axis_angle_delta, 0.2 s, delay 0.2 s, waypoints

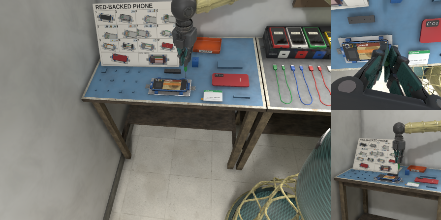R 744 -103 970, 0 -1 -100, -96 -27 0, 6. Base. Camera 271 425 1585, 46 -37 -81, -72 -69 -9

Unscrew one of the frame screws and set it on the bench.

position: -0.1 0.1 0.1; rotation: 0.02 0.02 -1.00 4.7; gripper: 0.0
base: 0.0 0.0 0.0
